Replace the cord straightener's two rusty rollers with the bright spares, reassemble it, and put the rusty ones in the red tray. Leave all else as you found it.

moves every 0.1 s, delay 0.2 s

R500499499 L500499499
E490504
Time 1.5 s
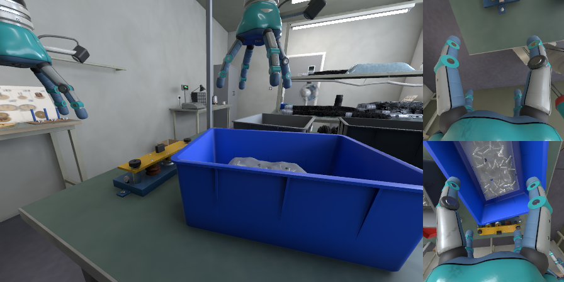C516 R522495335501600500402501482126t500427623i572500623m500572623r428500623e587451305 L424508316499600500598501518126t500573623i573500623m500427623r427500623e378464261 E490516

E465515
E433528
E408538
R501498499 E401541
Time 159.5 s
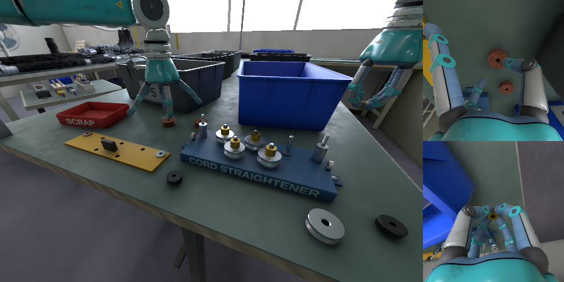C532 R582529331499600500506500400010t500488622i511500622m500512622r487500622e604470263 L470539350500600500459500591045t500529623i592500612m500471623r406500610e405484319 E522532

L528493456i503500497
L528497456
L529498456500499499500
L530498457
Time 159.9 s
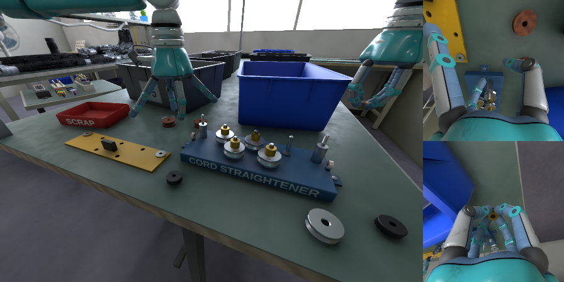C532 R582529331499600500506500400010t500488622i511500622m500512622r487500622e604470263 L481534333500600499457501590045t500529623i593500612m500471623r403500608e409483320 E522532

L531499458499499500500i506500495
L532499460499498500500
L534499461i503500497
L535499462500499500500i502500498
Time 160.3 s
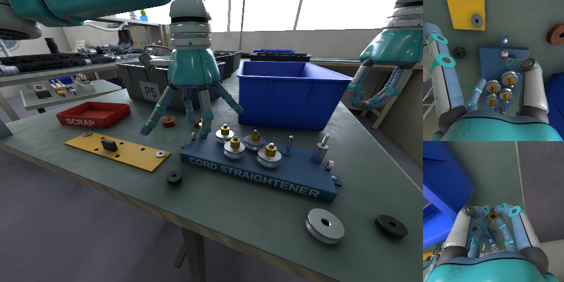C532 R582529331500600500506500400010t500488622i511500622m500512622r487500622e604470263 L493534317501600499456501590045t500529623i593500612m500471623r404500608e420487323 E522532

L537499463500499500500
L538498465500499500500i502500498
L539498466500499500500i503500497
L540499467500499500500
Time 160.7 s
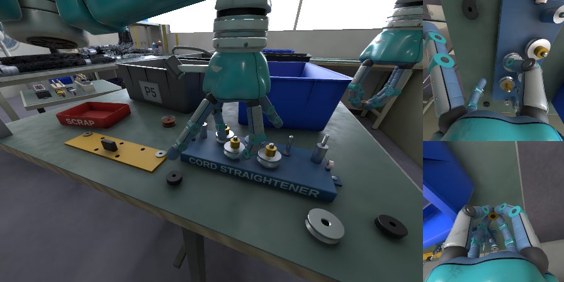C532 R582529331500600500506500400010t500488622i511500622m500512622r487500622e604470263 L510534299501600499454501589045t500529623i594500610m500471623r404500608e439490323 E522532

L540500467500499500500
L538502469500499500500i502500498
L533505472500498500500
L525509479
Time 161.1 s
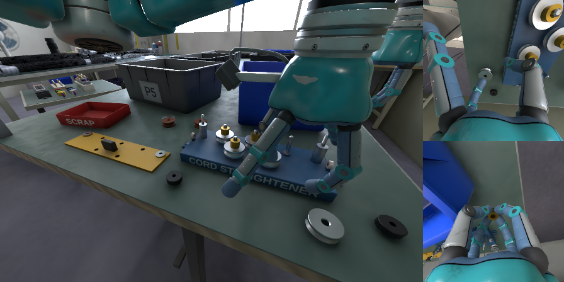C532 R582529331500600500506500400010t500488622i511500622m500512622r487500622e604470263 L527534286500600499453501588045t500529623i594500610m500471623r404500608e460491318 E522532

L515513487500499499500
L507511494
L502505498
hold
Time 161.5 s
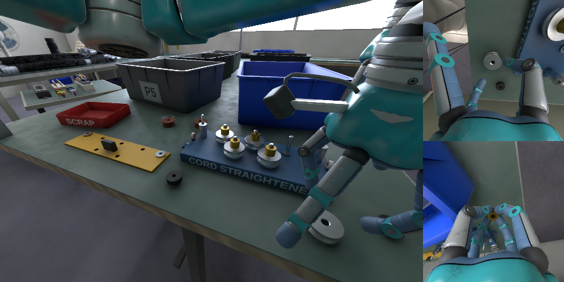C532 R582529331499600500506500400010t500488622i511500622m500512622r487500622e604470263 L537539278500600499451501587045t500529623i594500611m500471623r404500608e472492311 E522532

hold
L499505499
L499512499
L499516498
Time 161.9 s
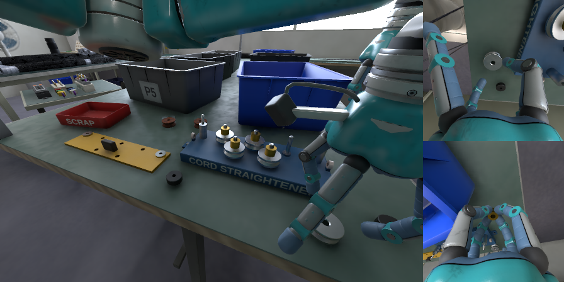C532 R582529331499600500506500400010t500488622i511500622m500512622r487500622e604470263 L537540278501600499451501587045t500529623i594500611m500471623r404500608e472493311 E522532

L499516498i502500498
L499514499
L499511500
L500506500
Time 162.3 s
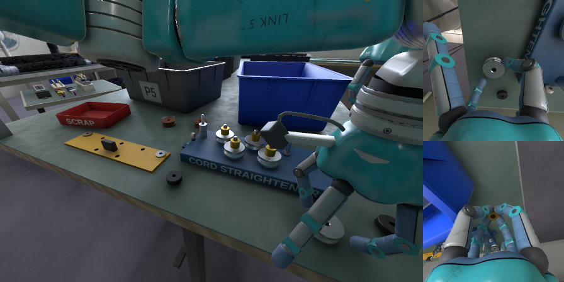C532 R582529331499600500506500400010t500488622i511500622m500512622r487500622e604470263 L537547277501600499451501587045t500529623i593500611m500471623r404500608e472496310 E522532

L500501499i502500498
hold
hold
Lt500496500i504500496m500505500
Lt500495500
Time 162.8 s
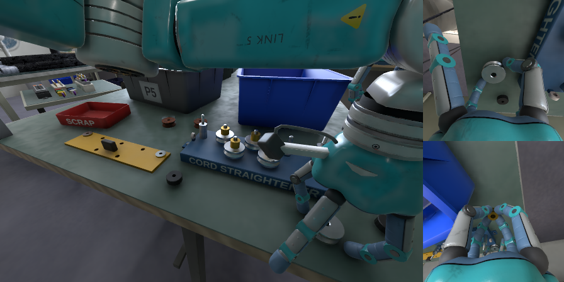C532 R582529331499600500506500400010t500488622i511500622m500512622r487500622e604470263 L537550278501600499451501587045t500529623i592500612m500471623r404500608e471498310 E522532

Lm500505500
Lt500501500m500505500
Lt500501500m500505500
Lt500498499m500502499
Lt500489496i503500498m500513494r502500501
Lt500481492i500500499m500524487r504500503
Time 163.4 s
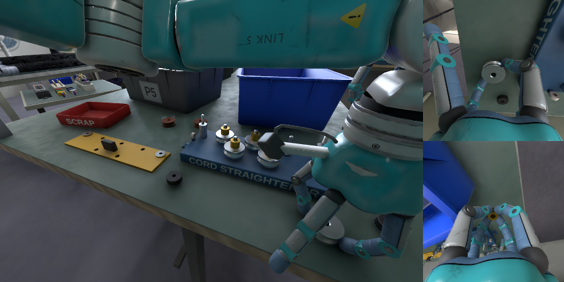C532 R582529331499600500506500400010t500488622i511500622m500512622r487500622e604470263 L537550278501600499451501587037t500527623i592500612m500477624r404500608e471498310 E522532

L500498500t500477489i497500502m500531481r505500504
L500491500500504500500i495500504r505500504
L500482501500509500500i495500504r505500504
Rt500521485i472499479r526499482 L500475504500514500500i494500504r505500504
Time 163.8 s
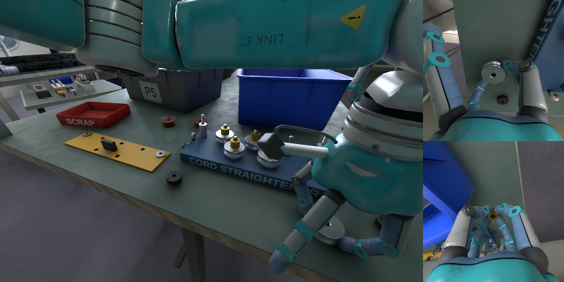C532 R582529331499600500506500400010t500488622i511500622m500512622r487500622e604470263 L537550278500600499451501587033t500524622i591500612m500478623r408500612e471498310 E522532

Ri472499479r526499482 L500471509500517500500i494500504r506500504
Ri472499479m500471478r526499482 L499472518500518500500i494500504r506500504
Rt500521486i472499479r526499482 L499474526500518500500i494500503r506500504
L499479533500518500500i495500503r506500503
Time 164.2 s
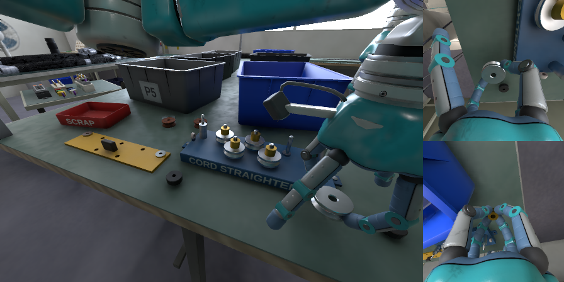C532 R582529331499600500506500400010t500488622i511500622m500512623r487500622e604470263 L537539281500600499471501596033t500524622i585500617m500478623r414500616e472492312 E522532

L500484536501518499500
L500490537501519499500i496500502r503500502
L500493536500519500500i498500501r504500502
L500495532500518500500
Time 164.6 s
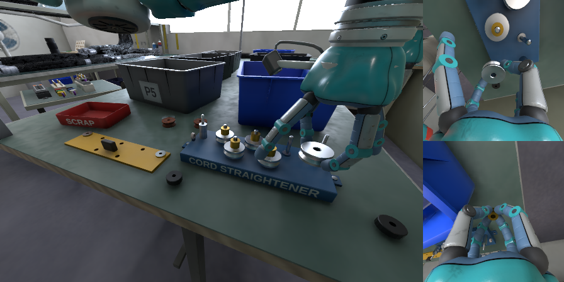C532 R582529331499600500506500400010t500488622i511500622m500512623r487500622e604470263 L537532295500600499497501600032t500524622i580500620m500478623r421500620e468485316 E522532

L499497527501518500500i499500500r502500501
L499498520501519500500r501500500
L500498514501517500500
L500498507500511499500i498500501r501500500
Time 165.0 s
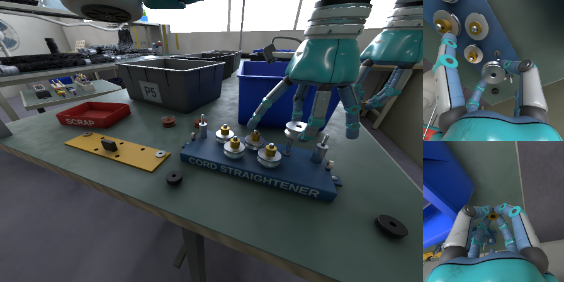C532 R582529331499600500506500400010t500488622i511500622m500512623r487500622e604470263 L536531309500600499525501597032t500524622i577500621m500478623r423500622e465481318 E522532

hold
hold
hold
Li507500496r494500497
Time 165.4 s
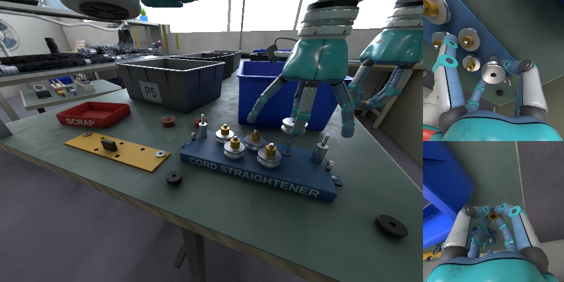C532 R582529331499600500506500400010t500488622i511500622m500512623r487500622e604470263 L537531311500600499538501593032t500524622i576500622m500478623r424500622e464481318 E522532

Li512500493r488500493
Li512500493r488500493
Li512500492r488500492
Li510500493r490500493
hold
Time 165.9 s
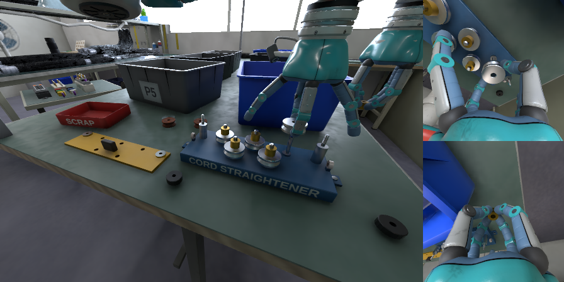C532 R582529331499600500506500400010t500488622i511500622m500512623r487500622e604470263 L537531311500600499537501593032t500524622i584500617m500478623r415500617e464481318 E522532

hold
hold
hold
L500501498
L501504498
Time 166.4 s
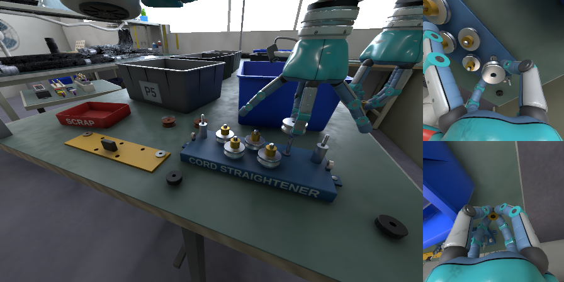C532 R582529331499600500506500400010t500488622i511500622m500512623r487500622e604470263 L537531311500600499537501593032t500524622i594500610m500478623r406500610e464481318 E522532

L501505498
L500505499
L499504499
L499503499
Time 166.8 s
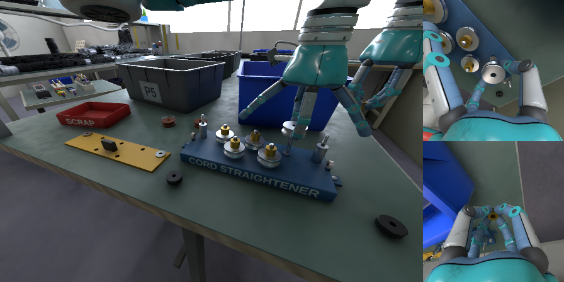C532 R582529331499600500506500400010t500488622i511500622m500512623r487500622e604470263 L537533311500600499537501593032t500524622i594500610m500478623r406500610e465482318 E522532

L500503499
L500504499
L499506499
L499508499
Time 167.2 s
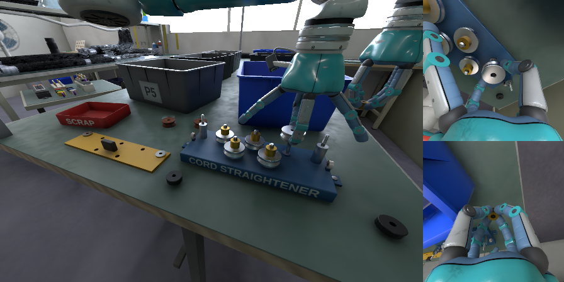C532 R582529331499600500506500400010t500488622i511500622m500512623r487500622e604470263 L537535311500600499537501593032t500524622i594500610m500478623r406500610e465483318 E522532

L500510499
L500511499
L500510499
L499508500
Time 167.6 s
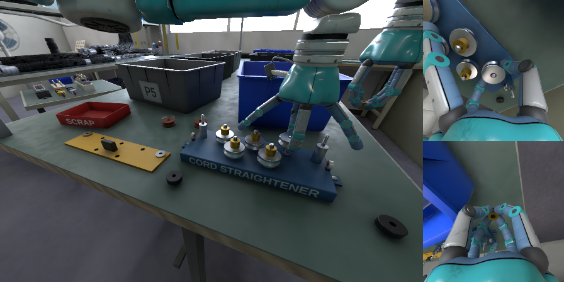C532 R582529331499600500506500400010t500488622i511500622m500512623r487500622e604470263 L537539311500600499537501593032t500524622i594500610m500478623r406500610e464485317 E522532

L499504500
hold
hold
L500499499t500484493m500524488
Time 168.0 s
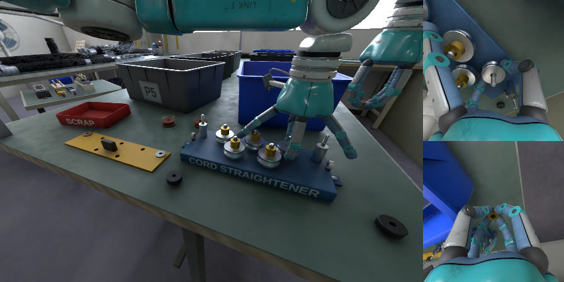C532 R582529331499600500506500400010t500488622i511500622m500512623r487500622e604470263 L537543311500600499537501593032t500524622i594500610m500478623r406500610e464487317 E522532

Lt500494498m500509497
Lt500501500m500499500
Lt500502500m500498500
Lt500503500m500498500
hold
Lm500499500
Lt500499500
Lt500499500i501500499m500498500
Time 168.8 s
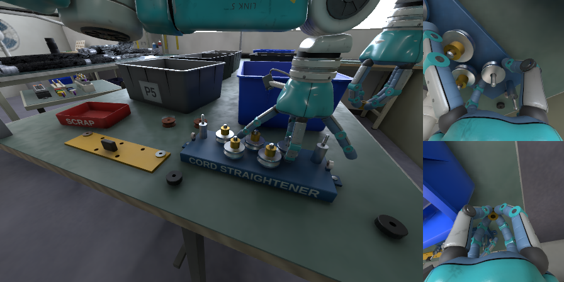C532 R582529331499600500506500400010t500488622i511500622m500512623r487500622e604470263 L537544311500600499537501593039t500527623i594500610m500475623r406500610e464487317 E522532

L500497499m500497500r499500499
Lt500501500i502500499r498500499
L500496499
R500497499 L499494500
R499489498 L499487500
R497479497 L499479500
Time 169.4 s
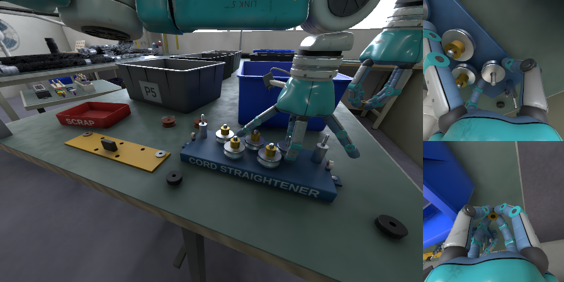C532 R582529331499600500506500400010t500488622i511500622m500512623r487500622e604470263 L537543311500600499537501593042t500528623i596500609m500472623r404500609e465487317 E522532

R491470492 L497469500
R484467484 L491464502
R474475475e510483492 L476469509
R466486469 L462479515
